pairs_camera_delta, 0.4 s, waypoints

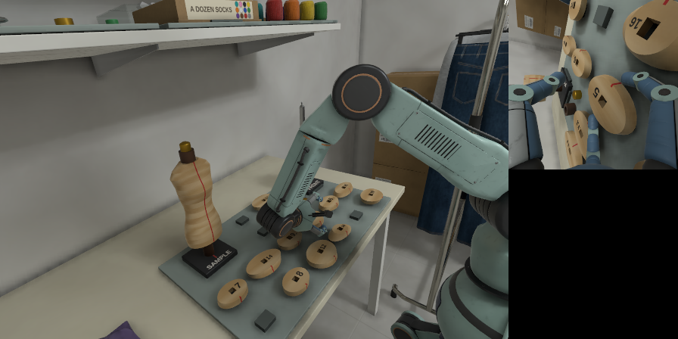R 196 146 873, 57 9 82, -34 93 14, 87, tips 0 -51 147, 45 26 146, -45 26 146. Base. Camera 569, -10 -90 -41

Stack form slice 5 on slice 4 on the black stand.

position x=+1 y=+0 z=+1 rotation rx=+0.0 ry=-0.4 rz=-0.1 grip=-26 thumb thumb_x=+0 thumb_y=+7 thumb_z=+0 index index_x=-9 index_y=-6 index_z=+0 middle middle_x=+9 middle_y=-5 middle_z=+0 | base forward=+0 left=+0 turn_left=+0.0
